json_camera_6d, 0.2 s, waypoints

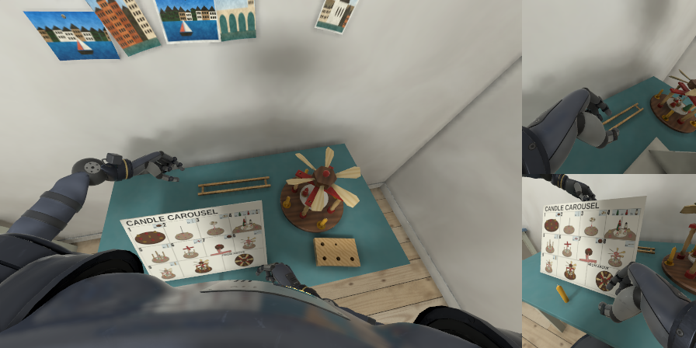R -1 346 628, -67 45 59, -24 -89 40, 16, tips 15 25 124, 15 69 125, 6 43 74, -10 40 66, -21 39 59. L -281 -3 656, 69 48 54, -16 83 -53, 15, tips 15 -26 124, 15 -68 125, 6 -43 74, -10 -40 66, -21 -39 60. Base. Camera 817, 0 -53 -85
{"right": {"position": [-0.001, 0.346, 0.628], "rotation": [-0.698, -0.128, -0.705, -0.240, -0.885, 0.398], "gripper": 0.016, "thumb": [0.015, 0.025, 0.124], "index": [0.015, 0.069, 0.125], "middle": [0.006, 0.043, 0.074], "ring": [-0.010, 0.040, 0.066], "little": [-0.021, 0.039, 0.059]}, "left": {"position": [-0.281, -0.003, 0.656], "rotation": [0.704, -0.283, -0.652, -0.162, 0.830, -0.534], "gripper": 0.015, "thumb": [0.015, -0.026, 0.124], "index": [0.015, -0.068, 0.125], "middle": [0.006, -0.043, 0.074], "ring": [-0.010, -0.040, 0.066], "little": [-0.021, -0.039, 0.060]}, "base": [0.000, 0.000, 0.000]}

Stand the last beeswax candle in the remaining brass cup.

{"right": {"position": [-0.042, 0.360, 0.630], "rotation": [-0.613, -0.252, -0.749, -0.184, -0.876, 0.445], "gripper": 0.016, "thumb": [0.015, 0.025, 0.124], "index": [0.015, 0.069, 0.125], "middle": [0.006, 0.043, 0.074], "ring": [-0.010, 0.040, 0.066], "little": [-0.021, 0.039, 0.059]}, "left": {"position": [-0.281, -0.002, 0.655], "rotation": [0.703, -0.283, -0.652, -0.162, 0.830, -0.534], "gripper": 0.015, "thumb": [0.015, -0.025, 0.124], "index": [0.015, -0.068, 0.125], "middle": [0.006, -0.044, 0.074], "ring": [-0.010, -0.040, 0.066], "little": [-0.021, -0.039, 0.060]}, "base": [0.000, 0.000, 0.000]}
